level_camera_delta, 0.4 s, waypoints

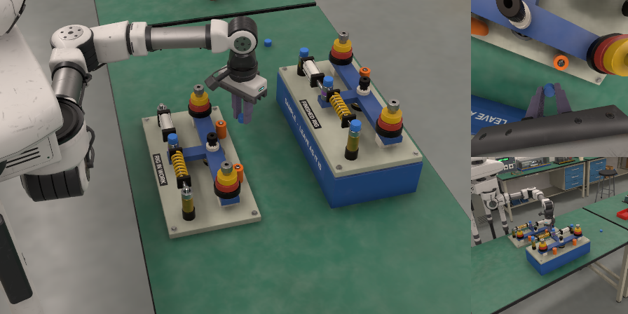R 11 968 1208, 0 100 0, -75 0 66, 21. Base. Camera 1837, 0 67 74, 100 1 0

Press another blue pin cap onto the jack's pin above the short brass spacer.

R407397515499458500479 B500500500
